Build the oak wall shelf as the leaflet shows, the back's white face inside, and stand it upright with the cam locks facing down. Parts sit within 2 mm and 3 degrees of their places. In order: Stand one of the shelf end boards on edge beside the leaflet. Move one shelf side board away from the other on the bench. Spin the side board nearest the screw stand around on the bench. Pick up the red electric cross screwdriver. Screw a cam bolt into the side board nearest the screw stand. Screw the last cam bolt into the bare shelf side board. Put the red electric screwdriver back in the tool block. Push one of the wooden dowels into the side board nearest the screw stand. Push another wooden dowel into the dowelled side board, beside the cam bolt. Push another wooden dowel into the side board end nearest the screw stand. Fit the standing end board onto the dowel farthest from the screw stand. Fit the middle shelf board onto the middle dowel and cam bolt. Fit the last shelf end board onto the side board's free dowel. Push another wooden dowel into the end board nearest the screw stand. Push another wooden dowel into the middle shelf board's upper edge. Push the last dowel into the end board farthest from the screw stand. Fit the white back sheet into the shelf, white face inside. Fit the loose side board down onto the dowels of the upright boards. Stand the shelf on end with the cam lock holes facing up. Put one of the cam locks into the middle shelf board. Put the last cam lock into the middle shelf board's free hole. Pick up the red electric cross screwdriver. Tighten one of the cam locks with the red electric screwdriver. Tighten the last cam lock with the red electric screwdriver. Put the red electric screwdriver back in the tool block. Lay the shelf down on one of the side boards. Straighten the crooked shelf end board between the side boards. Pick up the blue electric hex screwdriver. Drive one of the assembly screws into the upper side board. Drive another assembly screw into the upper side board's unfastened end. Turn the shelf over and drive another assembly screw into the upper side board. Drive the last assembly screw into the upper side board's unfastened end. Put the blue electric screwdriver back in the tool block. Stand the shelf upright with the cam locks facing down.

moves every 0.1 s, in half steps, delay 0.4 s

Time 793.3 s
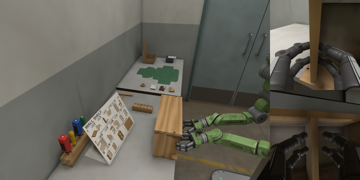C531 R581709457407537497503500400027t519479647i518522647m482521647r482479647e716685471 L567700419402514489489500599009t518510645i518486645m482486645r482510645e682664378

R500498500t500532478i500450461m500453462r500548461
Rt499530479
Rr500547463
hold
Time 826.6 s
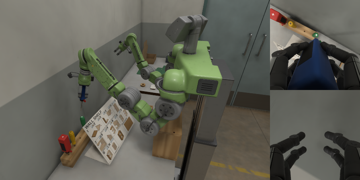C531 R460614618448558563447536423040t519472646i518528647m482528647r482472647e527634537 L424629452473596508481487597021t520517644i518480645m482483645r482517644e496614416

hold
hold
hold
hold
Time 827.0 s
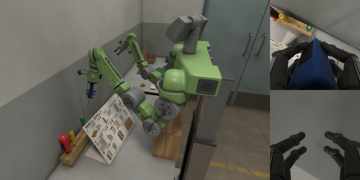C531 R461614618448558563447536423040t519472646i518528647m482528647r482472647e527634537 L433630462471595508485487598021t520517644i518480645m482483645r482517644e501617420

hold
L504498499
hold
L503498494
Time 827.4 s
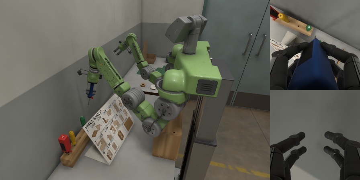C531 R460614618448558563447536423040t519472646i518528647m482528647r482472647e527633537 L432630461472595509485487598021t520517644i518480645m482483645r482517644e501617420

Li501548465m501545469r501456470
Li501548465m501545469r501456470
R503492497e497496500 L503494497t498468481i501549465m501545469r501456470e496496504
R503480497e497484500 L503482497i501549465m501545469r501456470e496484504
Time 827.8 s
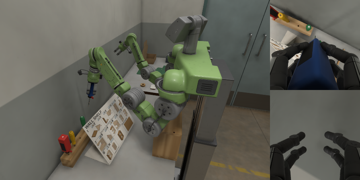C531 R461614618448558563447536423040t519472646i518528647m482528647r482472647e527633537 L433630462471595508485487598021t520517644i518480645m482483645r482517644e501617420

R503464497e497470503 L503464497i501549464m501545468r501456469e494466503
R503452497e496460504 L503450497i501548464m501545468r501456469e494454503
R504452496e497458503 L503452497i501548465m501545469r501456470e494454503
R503456494e497458500 L503456497i501548465m501545469r501456470e494458503
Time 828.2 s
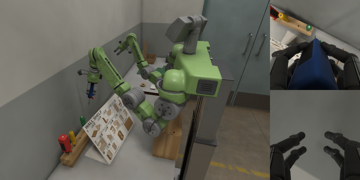C531 R460614618448558563447536423040t519472646i518528647m482528647r482472647e527633537 L433630461472595508485487598021t520517644i518480645m482483645r482517644e501617420

R502460496e497460500 L503458497i501549465m501545469r501456470e494460503
R501460499e497460500 L503458497i501549464m501545468r501456469e496460501
R501460499e499460501 L503458497i501549464m501545468r502456469e496460501
R503462497e499464499 L504462496i501549465m502545469r502456470e496464501
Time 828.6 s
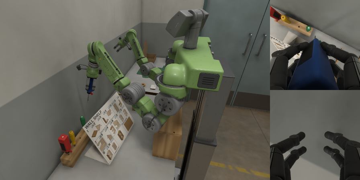C531 R461605618448558563447536423040t519472646i518528647m482528647r482472647e527625538 L433622462471595508485487598021t520517644i518480645m482483645r482517644e501608420

R503474494e502472496 L503474494i501549465m502545469r502456470e499474501
Li501549464m502545468r502456469e496490501
Re497498500 Li501549464m502545468r502456469e497496503
Li502549465m502545469r502456470
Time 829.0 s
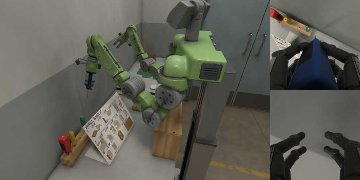C531 R460597618448558563447536423040t519472646i518528647m482528647r482472647e527617538 L433613462472596508485487598021t520517644i518480645m482483645r482517644e501600420

L501494499i502549464m502545469r502456470
Li502549464m502545469r502456470
Li502549464m502545469r502456470 B498499500
Li502549464m502545469r502456470 B493494500
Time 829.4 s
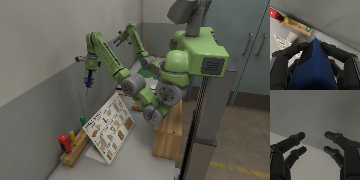C531 R461594618448558563447536423040t519472646i518528647m482528647r482472647e527614537 L433611461472596508485487598021t520517644i518480645m482483645r482517644e501597420

Li502549464m502545469r502456470 B484487500
Li502549464m502545469r502456470 B475479500
Li502549464m502545469r502456470 B467473500
Li502549464m502545469r502456470 B460467500
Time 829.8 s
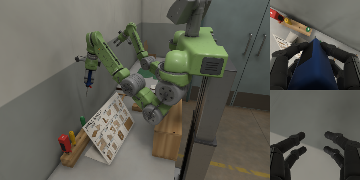C531 R460594618448558563447536423040t519472646i518528647m482528647r482472647e527613537 L433610462472596508485487598021t520517644i518480645m482483645r482517644e501597420

Li502549464m502545469r502456470 B454463500
Li502549464m502545469r502456470 B451460500
Li502549464m502545469r502456470 B449459500
Li502549464m502545469r502456470 B449458500
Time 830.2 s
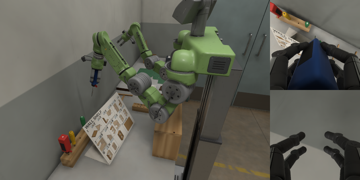C531 R471594622448558563447537423040t519472646i518528647m482528647r482472647e539614542 L443611466472596509485487598021t520517644i518480645m482483645r482517644e513596425

R499498496 Li502549464m502545469r502456470 B450459500
Li502549464m502545469r502456470 B452461500
Li502549464m502545469r502456470 B456464500
Li502549464m502545469r502456470 B462469499
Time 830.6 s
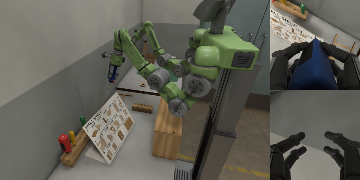C531 R497594634448558563447536423040t519472646i518528647m482528647r482472647e564613553 L469610478471595508485487598021t520517644i518480645m482483645r482517644e537596436

Li502549464m502545469r502456470 B469474499
Li502549464m502545469r502456470 B476481500
Li502549464m502545469r502456470 B485488501
Li502549463m502545468r502456470
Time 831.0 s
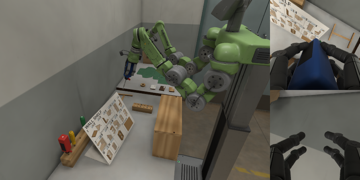C531 R522594645448558563447536423040t519472646i518528647m482528647r482472647e588613564 L494610488471595508485487598021t520517644i518480645m482483645r482517644e562597447

Li502549463m502545468r502456470
Li502549463m502545468r502456470
Li502549463m502545468r502456470
Li502549463m502545468r502456470
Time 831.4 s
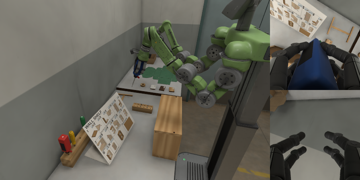C531 R535594651448558563447536423040t519472646i518528647m482528647r482472647e600613569 L507610494471595508485487598021t520517644i518480645m482483645r482517644e574597452

Li502549463m502545468r502456470
Li502549463m502545468r502456470
Li502549463m502545468r502456470
Li502549463m502545468r502456470
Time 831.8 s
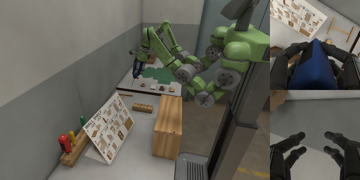C531 R532594649448558563447537423040t519472646i518528647m482528647r482472647e600613569 L505611493472596509485487598021t520517644i518480645m482483645r482517644e574597452

Li502549463m502545468r502456470
L504500499i502549463m502545468r502456470
L522508520500502500500i502549463m502545468r502456470
L539516541i502549463m502545468r502456470
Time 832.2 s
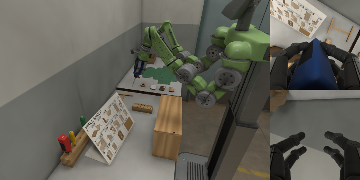C531 R535594650448558563447536423040t519472646i518528647m482528647r482472647e601613569 L507610494471595508485487598021t520517644i518480645m482483645r482517644e575597452

L541518543499502501500i502549463m502545468r503456470
L534516536500502500500i502549463m502545468r503456470
L536526540500502497500i502549463m503545468r503456470
L541534546499500496500i502549463m503545468r503456470
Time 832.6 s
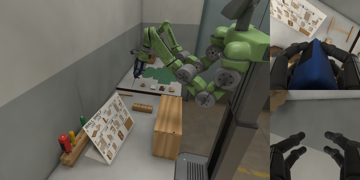C531 R533594650448558563447536423040t519472646i518528647m482528647r482472647e601613569 L507611495472596509486487598021t520517644i518480645m482483645r482517644e575597453

L539534543499498496500i502549463m503545468r503456470
L530532535499496496500i502549463m503545469r503456470
L529540533500494494500i502549463m503545469r503456470
L530552538499492493500i502549463m503545469r503456470
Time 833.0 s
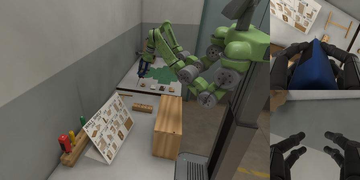C531 R534594650448558563447536423040t519472646i518528647m482528647r482472647e601613569 L515616505472596508487488598021t520517644i518480645m482483645r482517644e579601457

L531568545499488490500i502549462m503545468r503456470
L530582546499484487500i502549462m503545468r503456470
L527584540499484487500i503549463m503545469r503456470
L523576533500486489500i503549463m503545469r503456470
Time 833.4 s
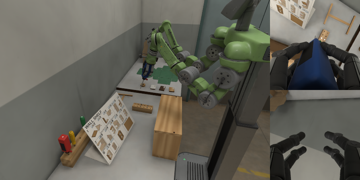C531 R534594650448558563447536423040t519472646i518528647m482528647r482472647e601613569 L522625514475597506484489598021t520517644i518480645m482483645r482517644e582604461

L518560524502488490500i503549462m503545468r503456470
L514546517502488493500i503549462m503545468r503456470
L512554519500486492500i503549462m503545468r503456470
L512566522500484489500i503549462m503545468r503456470
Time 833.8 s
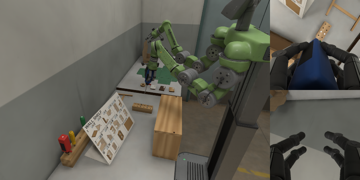C531 R534594650448558563447536423040t519472646i518528647m482528647r482472647e601613569 L528642524483599502473493596021t520517644i518480645m482483645r482517644e583610466

R503498497 L511560520499486490500i503549462m503545468r503456470
L508546514500490492500t497468481i503549462m503545468r503456470
L507546516500488492500i503549462m503545468r503456470
L507552516502486490500i503549462m503545468r503456470
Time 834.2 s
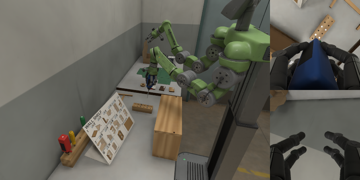C531 R534594650448558563447536423040t519472646i518528647m482528647r482472647e601613569 L531656530490599501463495593021t520517644i518480645m482483645r482517644e582614469

L505534509t498468481i503549462m503545468r503457470
L503510500501496499500i503549462m503545468r503457470
Li503549462m503545468r503457470
Li503549463m503545469r503456471
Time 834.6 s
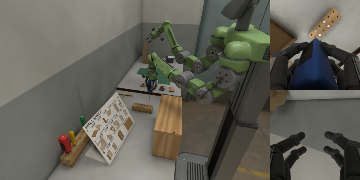C531 R534594650448558563447536423040t519472646i518528647m482528647r482472647e601613569 L533668534497600499454499589021t519517644i518480645m482483645r482517644e580616472

L502496496i503549463m503545469r503456471
L493502493i503549462m503545468r503457470
L485508487i503549462m503545468r503456470
L482510484500500497500i503549462m503545468r503456470
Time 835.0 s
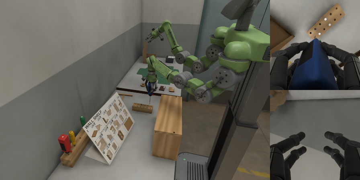C531 R534594650448558563447536423040t519472646i518528647m482528647r482472647e601613569 L533673536500600500450500587021t519517644i518480645m482483645r482517644e579617474

L483508485i503549462m503545468r503456470
L482508487i503549462m503545468r503457470
L485508487i503549462m503545468r503457470
L492504491i503549462m503545468r503456470
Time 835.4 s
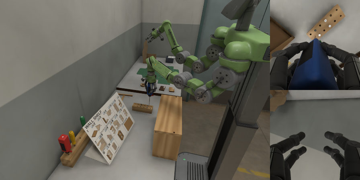C531 R534594650448558563447536423040t519472646i518528647m482528647r482472647e601613569 L532674535500600500450500587021t519517644i518480645m482483645r482517645e578618473

Li503549462m503545468r503456470
Li503549462m503545468r503457470
Li503549462m503545468r503457470
Li503549462m503545468r503457470
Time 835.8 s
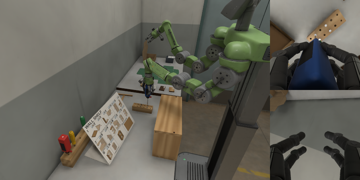C531 R534594650448558563447536423040t519472646i518528647m482528647r482472647e601613569 L528677533502600500450501587021t519517644i518480645m482483645r482517645e576619472

L503500497501502499500i503549462m503545468r503457470
L503504497i503549462m503545468r503457470
L503504497i503549462m503545468r503457470
L502504496i503549462m503545468r503457470
L502504496i503549462m503545468r503457470
